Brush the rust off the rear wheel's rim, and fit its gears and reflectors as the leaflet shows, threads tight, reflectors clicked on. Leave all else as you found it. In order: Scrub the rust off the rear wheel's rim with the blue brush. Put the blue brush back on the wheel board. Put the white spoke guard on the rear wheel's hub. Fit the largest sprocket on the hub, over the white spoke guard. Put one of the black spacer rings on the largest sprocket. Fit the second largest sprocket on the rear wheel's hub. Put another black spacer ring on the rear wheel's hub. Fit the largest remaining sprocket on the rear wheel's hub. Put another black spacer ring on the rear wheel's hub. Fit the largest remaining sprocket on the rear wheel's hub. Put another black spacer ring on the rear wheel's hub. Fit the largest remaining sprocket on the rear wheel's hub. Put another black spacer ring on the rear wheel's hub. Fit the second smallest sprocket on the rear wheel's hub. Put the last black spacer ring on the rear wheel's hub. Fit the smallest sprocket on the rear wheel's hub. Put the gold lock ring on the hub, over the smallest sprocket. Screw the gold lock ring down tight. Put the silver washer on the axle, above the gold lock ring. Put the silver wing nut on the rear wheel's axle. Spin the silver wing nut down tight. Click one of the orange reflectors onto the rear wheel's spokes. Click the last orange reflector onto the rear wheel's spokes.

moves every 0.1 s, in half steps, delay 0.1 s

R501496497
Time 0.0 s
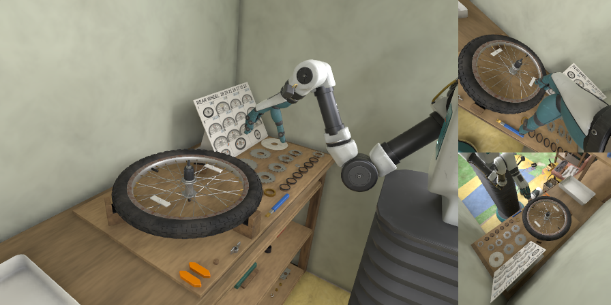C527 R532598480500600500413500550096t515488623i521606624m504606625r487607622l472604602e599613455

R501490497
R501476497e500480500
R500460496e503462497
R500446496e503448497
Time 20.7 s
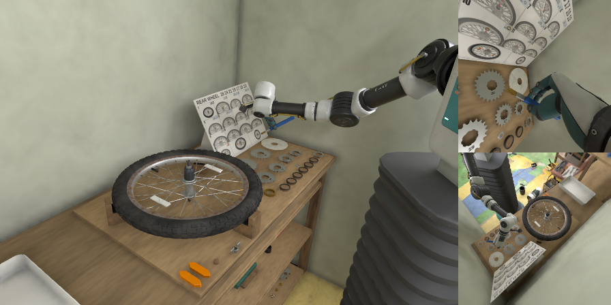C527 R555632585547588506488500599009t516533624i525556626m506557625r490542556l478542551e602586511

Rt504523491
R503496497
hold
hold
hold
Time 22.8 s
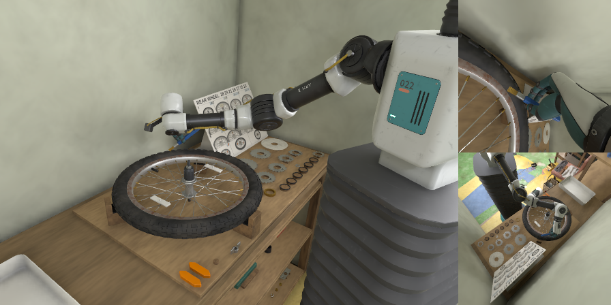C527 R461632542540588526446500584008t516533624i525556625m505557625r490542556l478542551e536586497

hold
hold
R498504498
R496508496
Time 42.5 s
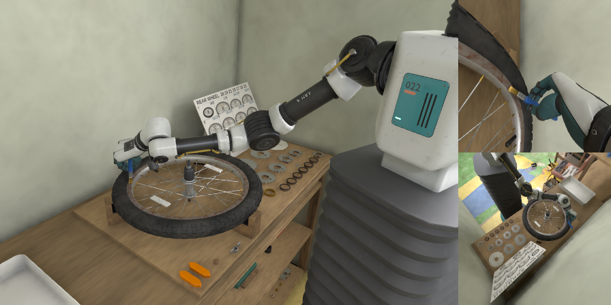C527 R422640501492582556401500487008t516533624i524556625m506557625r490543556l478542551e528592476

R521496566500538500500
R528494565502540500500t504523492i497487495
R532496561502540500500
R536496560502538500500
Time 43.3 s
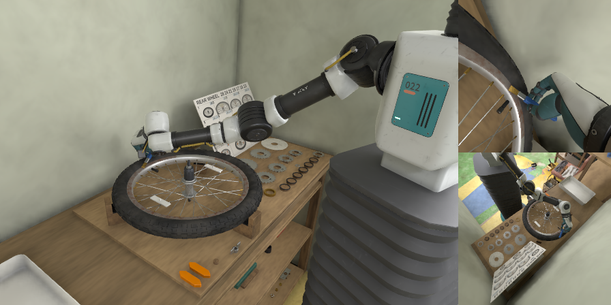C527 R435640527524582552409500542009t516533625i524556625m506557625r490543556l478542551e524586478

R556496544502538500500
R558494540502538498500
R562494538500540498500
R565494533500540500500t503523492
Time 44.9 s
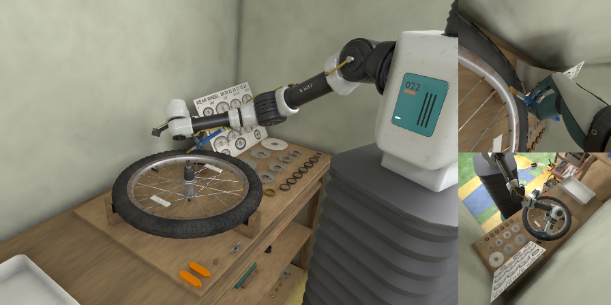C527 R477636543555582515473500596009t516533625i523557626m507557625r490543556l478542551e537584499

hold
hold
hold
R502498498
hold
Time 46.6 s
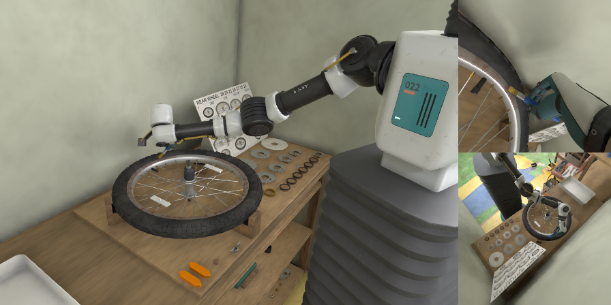C527 R445637535537582544422501563009t515533624i523556626m507557625r490543556l478542551e526585482

R446494452502460502500
R451496447500460500500
R455496445500458500500
R459494444500458502500
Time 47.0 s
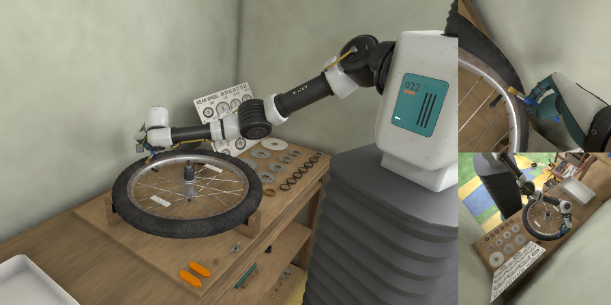C527 R433637525522582553407501538009t515533624i523556626m507557625r490543556l478542551e524586478

R466496440500460502500
R468494437500460502500
R475496433500460500500
R479498434500460500500
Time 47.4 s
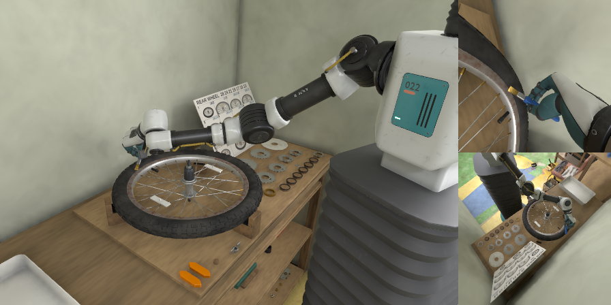C527 R425637512505582558400500509009t515533624i523556626m507557625r490543556l478542551e526589477

R483496432498462500500
R489496431498462502500
R493500429500460502500
R498506438500464500500
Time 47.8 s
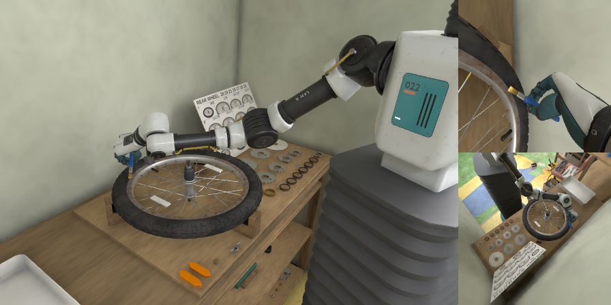C527 R421637497488582556402500480009t515533624i523556626m507557625r490543556l478542551e530593476

R502514476500486500500
R504518524498514500500
R507512555498530500500
R512500565500538500500
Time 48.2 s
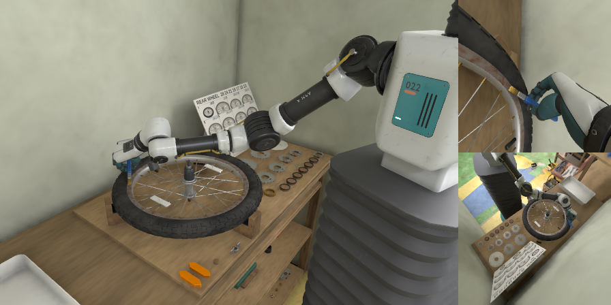C527 R421641499491582556401500483009t515533624i523556625m507557625r490543556l478542551e529592475

R519496568502538500500i499489496
R521494566502538500500
R528496563500538500500
R532496561500540500500
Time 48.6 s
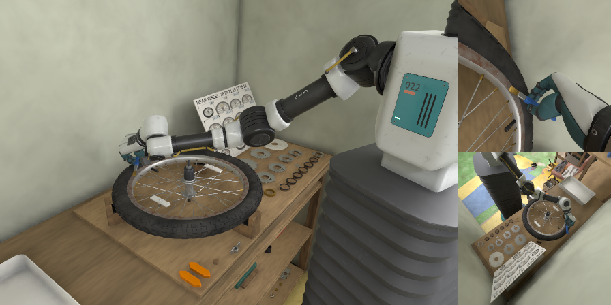C527 R425641513507582556401500511009t515533624i524556626m507557625r490543556l478542551e525589475

R536496560502538500500
R540494558502538500500
R547496555502538500500
R549496551502540500500t502521492i498490496
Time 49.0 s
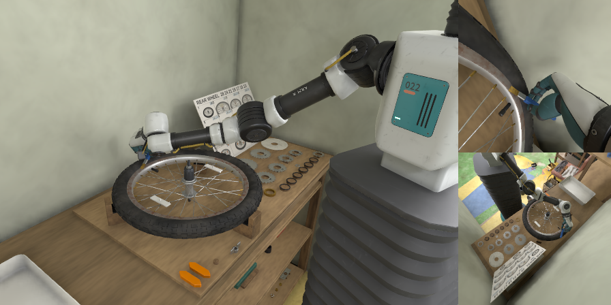C527 R434641526522582552408500539009t515533624i524556626m507557625r490543556l478542551e524586477

R554494548502538500500
R556494544500538500500
R560496540500538500500
R563496536500538498500
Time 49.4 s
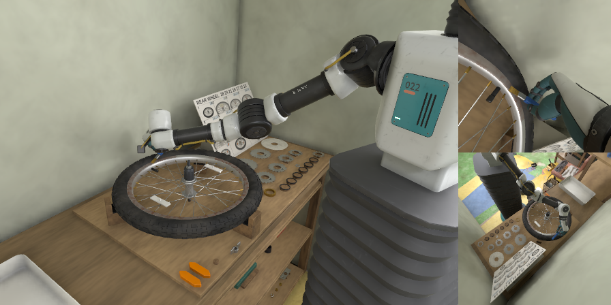C527 R445641535536582544422500563009t515533624i524556625m507557626r490543556l478542551e525585480

R565494531502538498500
R568494527502538498500t503522492i498489496m499489494
R568494521500538500500
R570494519500538500500
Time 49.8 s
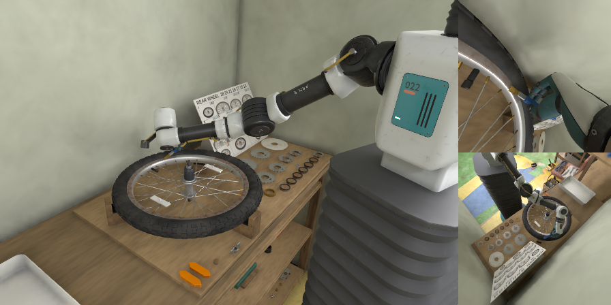C527 R459641541546582533443500582009t515533624i524556625m507557625r490543556l478542551e529586486

R573496513500538498500
R571492509500538498500
R564480502500534498500
R554468499500528498500
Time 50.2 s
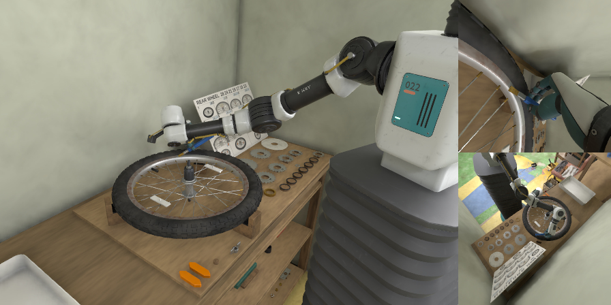C527 R473640543554582519466500594009t516533624i525556626m507557625r490543556l478542551e535586494

R534474497500518498500
R514486497
hold
hold
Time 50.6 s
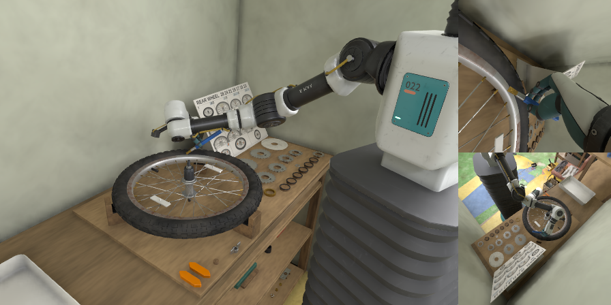C527 R477637543556582515474500597009t516533624i525556626m507557625r490543556l478542551e537585498

hold
hold
R488496501500492500500
R474496501500484502500
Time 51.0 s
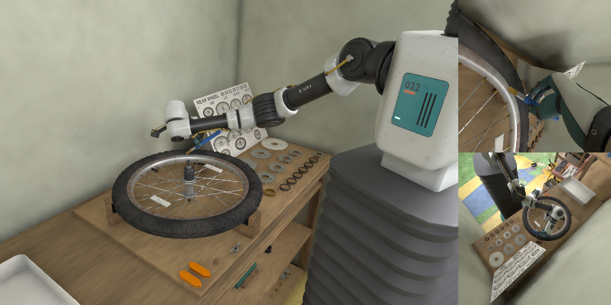C527 R476637543555582516472500596009t516533624i525556626m507557625r490543556l478542551e536585497

R466498501500480502500
R464498498500478500500
R450498493500470500500
R439496488500464500500
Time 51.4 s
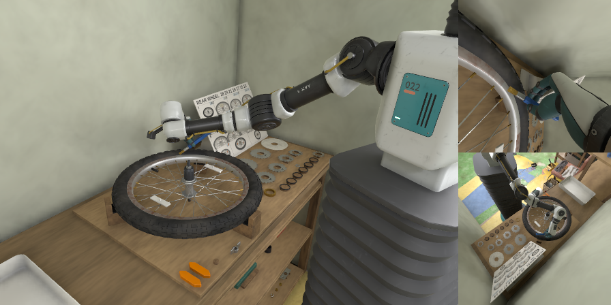C527 R467637543552582525456501590009t516533624i525556626m507557625r490543556l478542551e532585492

R434496481502460500500
R432496475502458502500
R435496469500458502500
R439496466500460502500
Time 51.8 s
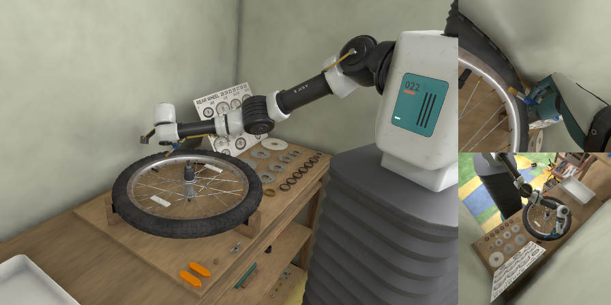C527 R452637539543582539432501573009t516533624i525556626m507557625r490543556l478542551e526585484

R442496460500460502500
R444494456500460502500
R446494452500460502500
R451496449500460502500
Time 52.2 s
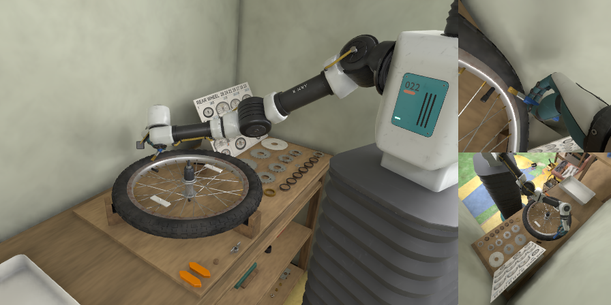C527 R438637531529582549414500551009t516533624i525556626m507557625r490543556l478542551e524585479

R457496445500460500500
R460496440500458500500
R464496438500460502500
R468496437500460502500
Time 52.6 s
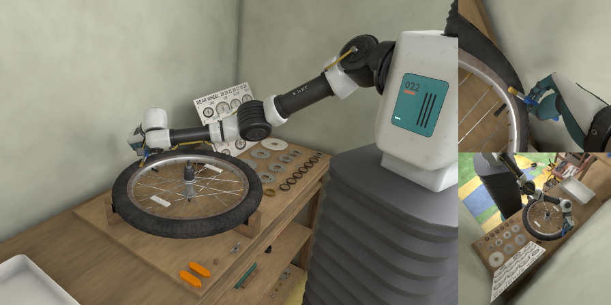C527 R428637519514582556403500523009t516533624i525556626m507557625r490543556l478542551e524587476

R473496433500460500500
R479496432500460500500
R483494430500460502500
R489496429498460502500t504522492m499490495
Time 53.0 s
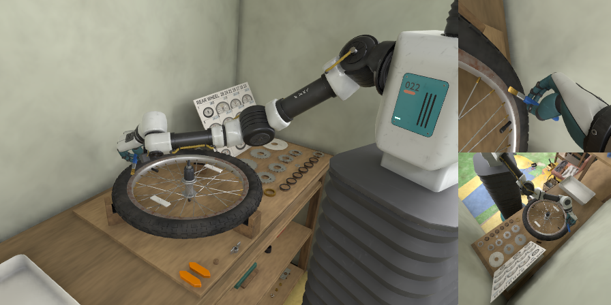C527 R422637505497582558400500494009t516533624i525556626m507557625r490543556l478542551e527590476

R495500427498460500500
R498506436500464500500
R500514478500488500500
R504518524498514500500
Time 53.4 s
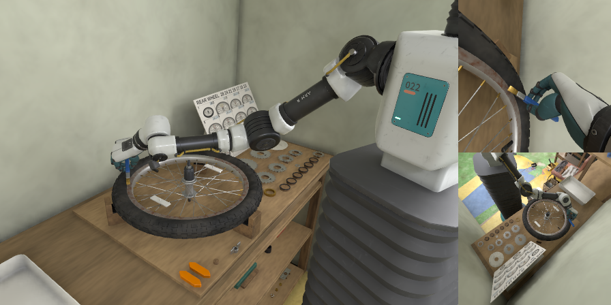C527 R420639494485582556404500473009t517533624i525557626m507557625r490543556l478542551e530593475

R507510555498530500500
R512502565500536500500
R517496568502538500500
R523496567502540500500
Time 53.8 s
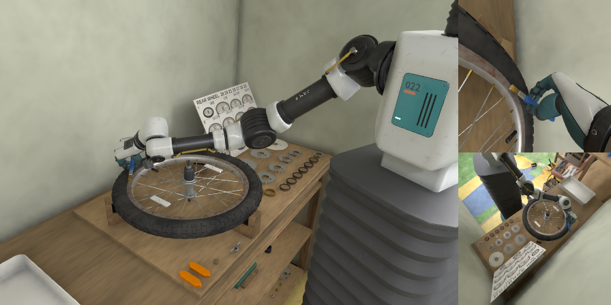C527 R422641506498582557400501497009t517533624i525556626m507557625r490543556l478542551e526590474

R529496567502540500500
R532496563502538502500
R538496562502538500500
R540494558502538500500
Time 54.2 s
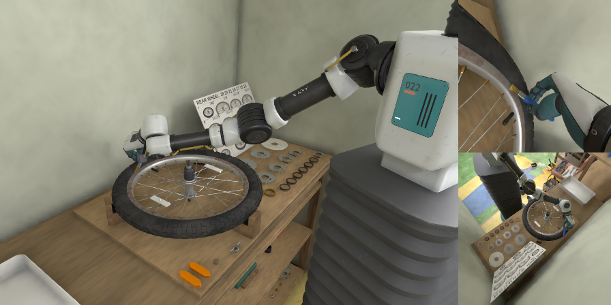C527 R429641520514582555403500525009t517533624i525556626m507557625r490543556l478542551e523586475

R547494555502538500500t502521492
R551496551500538500500
R555496550500538498500
R558494546502538498500
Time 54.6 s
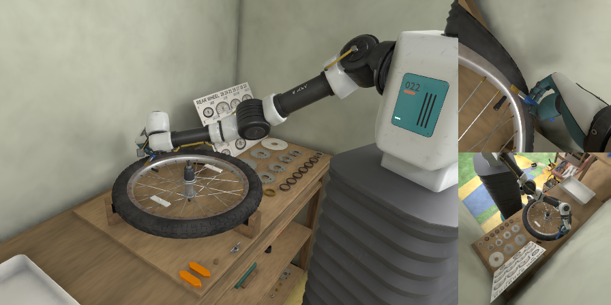C527 R438641532529582549414500551009t516533624i525556626m507557625r490543556l478542551e523584477

R560494540502540500500
R565496537502540500500
R567494533500538498500
R570496527500538498500
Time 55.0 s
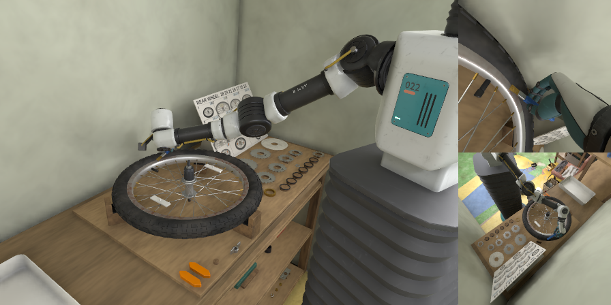C527 R451641539542582539432500573009t516533624i525556626m507557625r490543556l478542551e525585482

R570494523500538500500
R572494519500538500500
R573496513500538498500
R572492507500538498500
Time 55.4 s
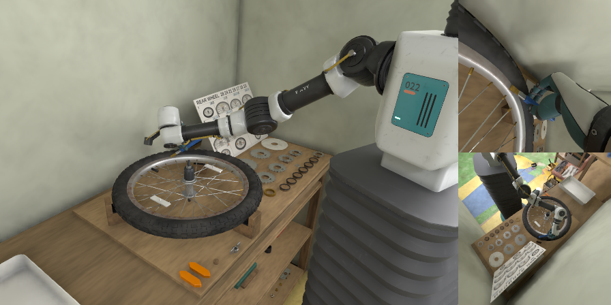C527 R466641544550582526455500589009t516533624i525556626m507557625r490543556l478542551e531586490

R566480503500534498500
R556468502500528498500
R534474497500516498500
hold
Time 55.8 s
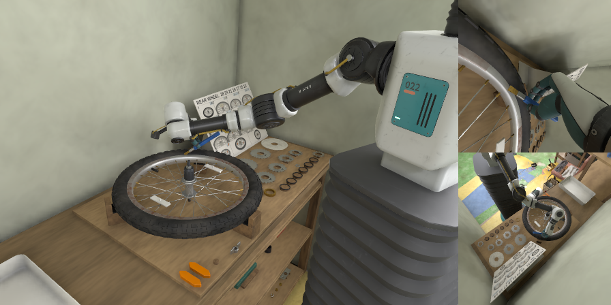C527 R477638544555582516473500596009t516533624i525556626m507557625r490543556l478542551e537585498

Rt502522492i497488495
hold
hold
hold
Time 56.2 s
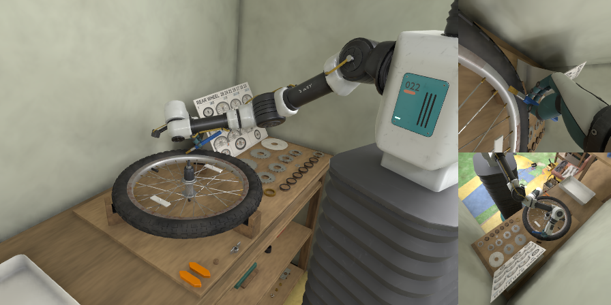C527 R477637544555582515473500596009t516533624i525556625m507557625r490543556l478542551e537585498

R490496499500492500500
R474496499500484500500
R466496497500480500500
R464496494500478500500
